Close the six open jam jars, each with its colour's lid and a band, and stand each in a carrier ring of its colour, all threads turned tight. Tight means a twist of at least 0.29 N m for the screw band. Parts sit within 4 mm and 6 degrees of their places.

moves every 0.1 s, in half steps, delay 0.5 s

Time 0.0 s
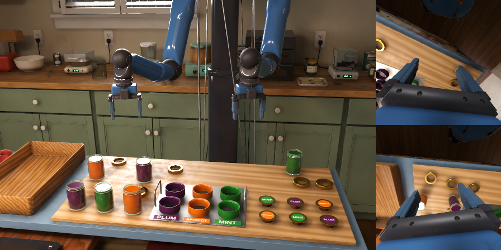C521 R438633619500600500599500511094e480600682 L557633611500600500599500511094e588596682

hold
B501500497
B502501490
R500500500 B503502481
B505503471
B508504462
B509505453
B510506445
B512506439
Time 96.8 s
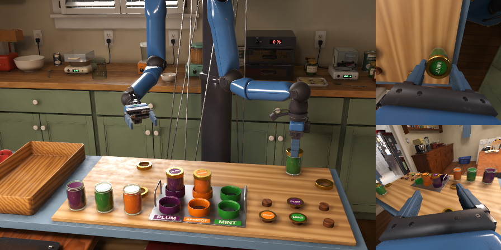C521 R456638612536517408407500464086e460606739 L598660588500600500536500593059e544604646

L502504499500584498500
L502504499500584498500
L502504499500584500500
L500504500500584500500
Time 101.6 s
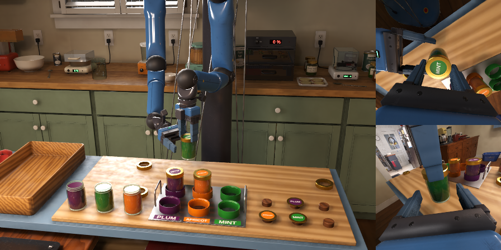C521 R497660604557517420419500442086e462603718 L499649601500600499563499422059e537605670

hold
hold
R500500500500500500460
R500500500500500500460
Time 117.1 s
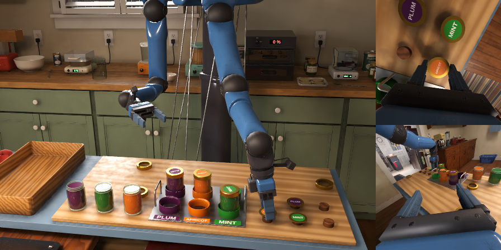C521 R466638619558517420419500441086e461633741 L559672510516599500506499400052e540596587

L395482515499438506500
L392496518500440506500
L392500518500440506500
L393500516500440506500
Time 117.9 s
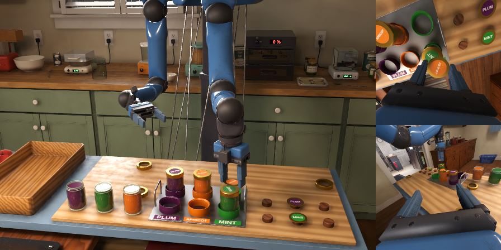C521 R466638619558517420419500441086e461633741 L529650515506600504582498442052e530601591

L395500517505438503500
L395500517507438504500
L393500516507440504500
L397500515506442501500
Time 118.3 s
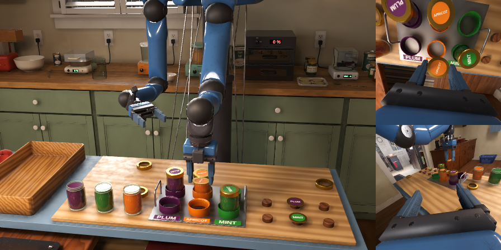C521 R466638619558517420419500441086e461633741 L505650518500600507599501485052e520602592

L404498513506446501500
L416502514508452502500
L431504511506460501500
L451506506503470503500
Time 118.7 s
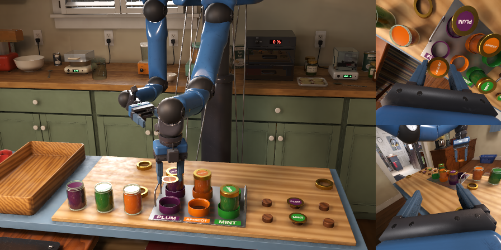C521 R466638619558517420419500441086e461633741 L481650521494599509595503531052e511599592

L468508504501480502500
L485508502502490500500
L496506501
hold
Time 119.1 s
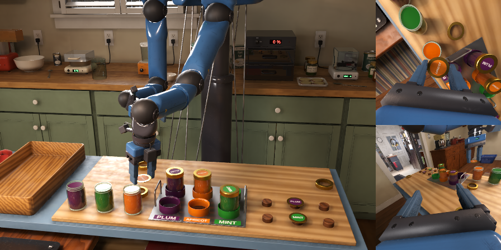C521 R466638619558517420419500441086e461633741 L461651524489599511576501565052e501592590

hold
hold
hold
hold
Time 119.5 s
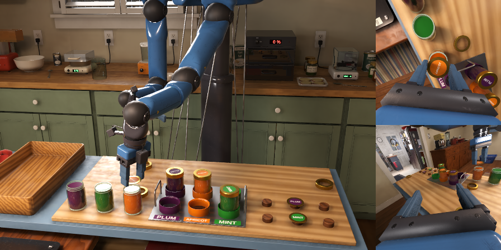C521 R466638619558517420419500441086e461633741 L455653525487599512567500575052e497589590

L497514505
L492526508
L494528507
L498522501
L500512500
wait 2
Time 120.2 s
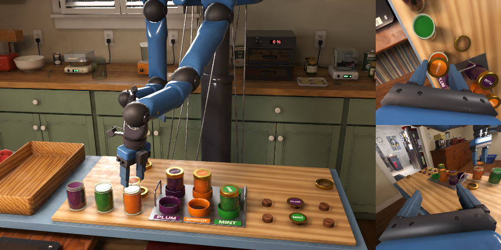C521 R466638619558517420419500441086e461633741 L455654525487599512567500574052e497589590

L500500502500500500526
hold
hold
hold
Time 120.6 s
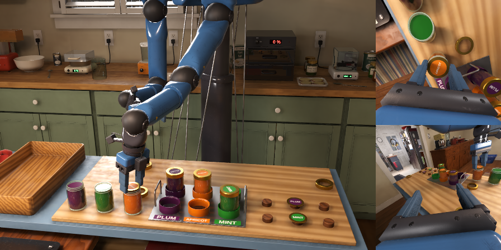C521 R466638619558517420419500441086e461633741 L454659526487599512567500574052e496588590

hold
hold
L510486501500498500500
L524460504500492500500
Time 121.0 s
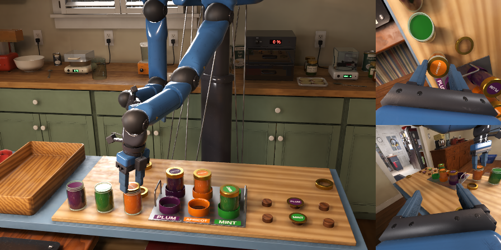C521 R466638619558517420419500441086e461633741 L454659526487599511567500574055e496589590

L551454511499488498500
L584468517499488496500
L606486523501486496500
L610498522501486496500
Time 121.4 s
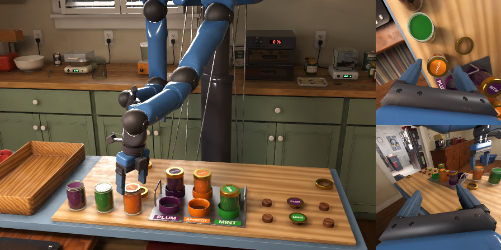C521 R466638619558517420419500441086e461633741 L454659526487599512567500574078e496589590

L610504522499486498500
L611506520492486498500
L611506520488486499500
L611506520488486499500
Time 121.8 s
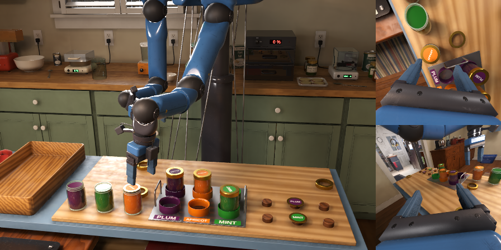C521 R466638619558517420419500441086e461633741 L465651528488599510561500579078e503600596

L611506520488486497500
L611504520489484495500
L611504520491484496500
L611506520493486496500
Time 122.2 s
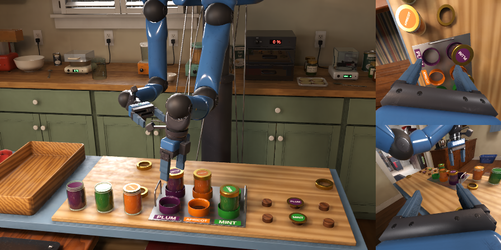C521 R466638619558517420419500441086e461633741 L489651533488599505552502585078e516612604

L611506520495486495500
L611504520496484493500
L611504520498484493500
L610504522501486494500
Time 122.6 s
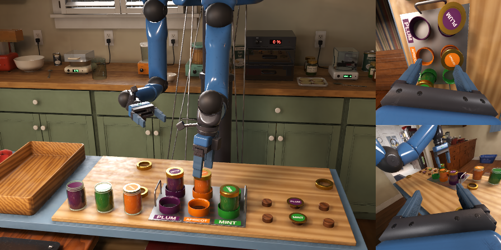C521 R466638619558517420419500441086e461633741 L513652537490599494542509590078e527621615

L610506524503486495500
L610506522503484495500
L610504522505484495500
L610504524507486498500
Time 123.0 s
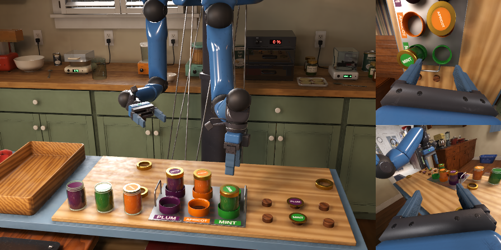C521 R466638619558517420419500441086e461633741 L538653542494599489532513594078e535625623

L609504526507486498500
L610504524506486500500
L608504523510486501500
L609502526512484503500
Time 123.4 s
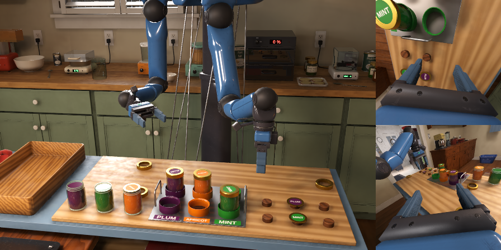C521 R466638619558517420419500441086e461633741 L562654547499599490521510597078e542625625

L605510525510484502500
L604522522504486501500
L586538518499488498500
L559554511497488495500
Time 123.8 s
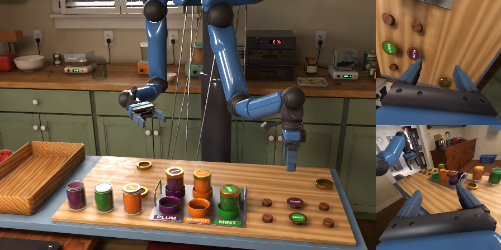C521 R466638619558517420419500441086e461633741 L587655553500600495510505599078e551622623

L534558504499490496500
L514550501499494498500
L502534499499496498500
L498516500
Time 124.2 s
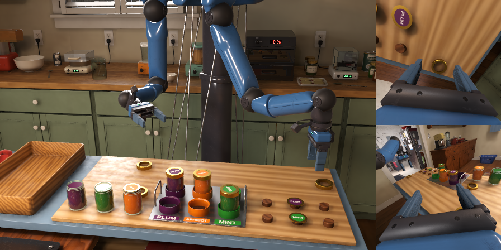C521 R466638619558517420419500441086e461633741 L610658558498600501499499600078e563616619

hold
hold
hold
hold
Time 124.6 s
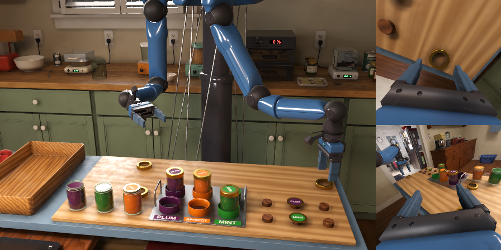C521 R466638619558517420419500441086e461633741 L620670560499600500491500600078e567615620

hold
hold
L500500498
hold
L500500500
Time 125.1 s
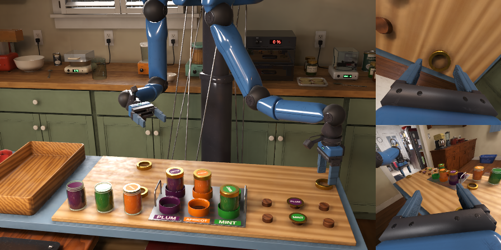C521 R466638619558517420419500441086e461633741 L619672560500600500490500600078e566615620

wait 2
L495516505
L490532508
L493534504
L498526501
L500514500
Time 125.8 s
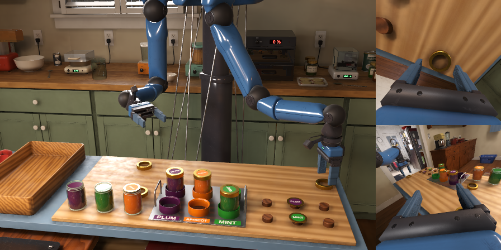C521 R466638619558517420419500441086e461633741 L620672560500600500490500600078e567615620

L500504500
hold
hold
L500500502500500502460
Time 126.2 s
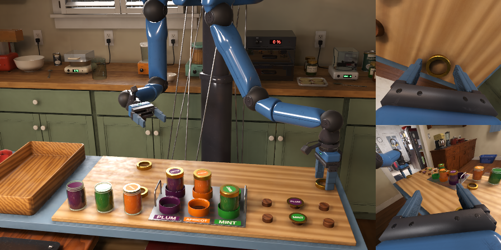C521 R466638619558517420419500441086e461633741 L618678561500600500490500600078e565616621

L500500500500500502460
L500500500500500500460
L500500500500500500460
L500500502500500500490
L500500500500500500490
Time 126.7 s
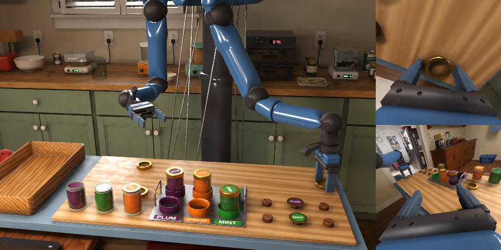C521 R466638619558517420419500441086e461633741 L618680561500600500490500600078e565616621

L500482500500498500490
L500454500500494500500
L500426500500492500500
L496404501500490500500
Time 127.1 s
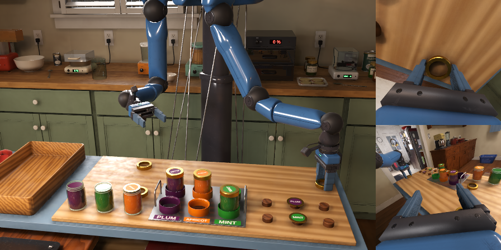C521 R466638619558517420419500441086e461633741 L618680561499600500490500600059e566616621

L478400497498488500500
L453410488495488497500
L426434481489488493500
L407464476485488492500
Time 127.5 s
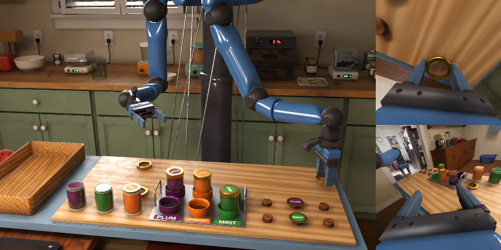C521 R466638619558517420419500441086e461633741 L618673561500600500488500599059e565617621

L395486475487488495500
L391494474492488500500
L392498477493490502500
L392500477493490504500
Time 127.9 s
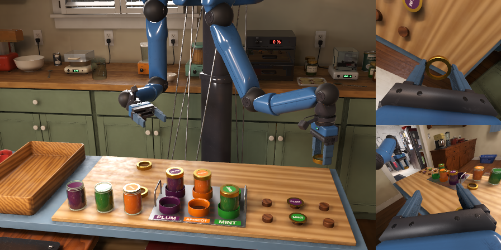C521 R466638619558517420419500441086e461633741 L611652559503600496479505598059e563617621

L392500477494488507500
L390500476494488507500
L390500476495490505500
L392500477496490507500
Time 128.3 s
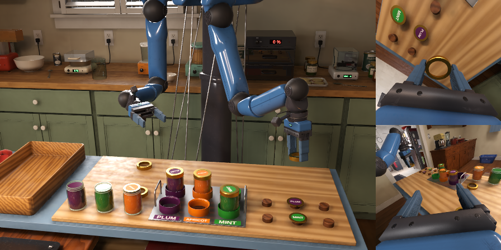C521 R466638619558517420419500441086e461633741 L588649553507599488470514595059e551623624

L392500479500488508500
L392498479502488509500
L392498479502490507500
L392500479504490507500
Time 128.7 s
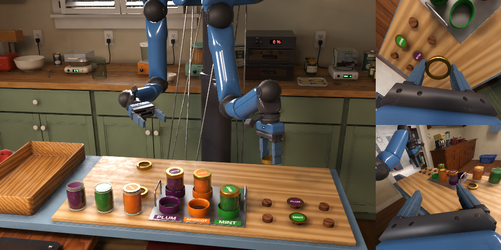C521 R466638619558517420419500441086e461633741 L564649548505599484462517591059e542626626

L392498479504488507500
L394498479505488505500
L392498479507490504500
L393500481509490504500
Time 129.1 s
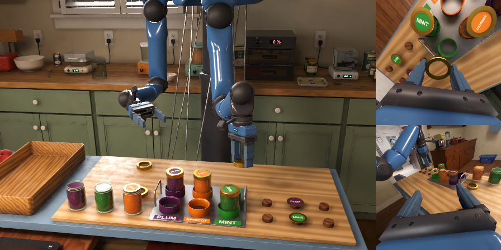C521 R466638619558517420419500441086e461633741 L540649543501599484453515587059e535626625

L393500481512488503500
L393498481513488499500
L393496481511488499500
L393498481506488500500
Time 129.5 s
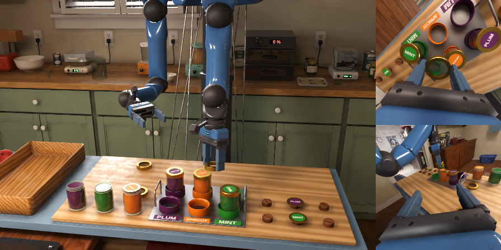C521 R466638619558517420419500441086e461633741 L516649538499599488445509583059e527623619

L394498479504490501500
L396498478502490500500
L402498479500490502500
L414500482498490501500
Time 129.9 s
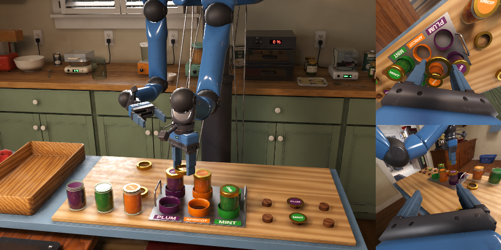C521 R466638619558517420419500441086e461633741 L492649534499600497438502578059e517616609

L431504487498492501500
L451508490498494501500
L471510493500496502500
L488508497
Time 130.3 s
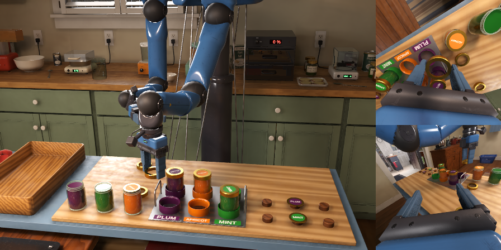C521 R466638619558517420419500441086e461633741 L469649529500600501431500572059e504605600

L499506498
hold
hold
hold
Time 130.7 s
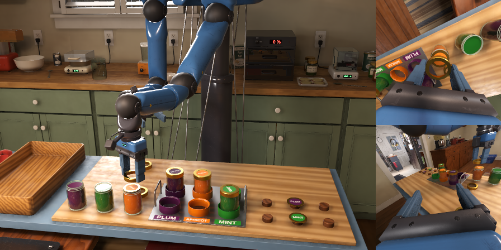C521 R466638619558517420419500441086e461633741 L455650526500600500427500568059e495596596

hold
hold
hold
hold
hold
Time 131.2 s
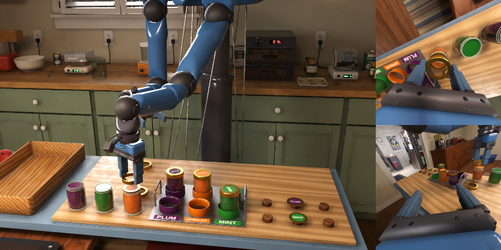C521 R466638619558517420419500441086e461633741 L454652526499600500427499568059e494594595

hold
L500512502
L500524502500500498500
L498528500
L497526497
L500522500
L500518500
L500510500
hold
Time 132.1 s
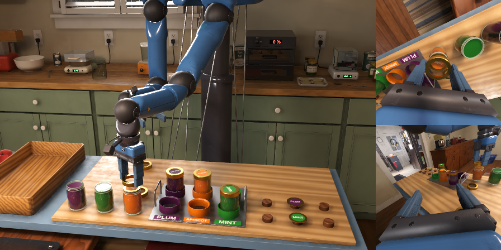C521 R466638619558517420419500441086e461633741 L454654526500600500427500568059e494594595

hold
hold
L502502500500520500500
L502504500500554500500
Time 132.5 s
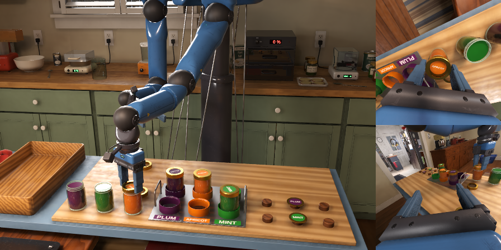C521 R466638619558517420419500441086e461633741 L454660525500600500427500568059e493593594

L500504500500576500500
L500504500500584498500
L502504500500584498500
L502506500500584500500
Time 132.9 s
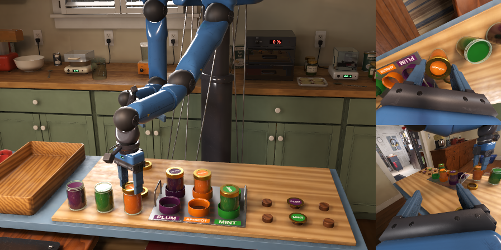C521 R466638619558517420419500441086e461633741 L454660525500600500427500568059e493593594

L502506500500586500500
L502506500500586500500
L500506498500584500500
L500506498500584500500
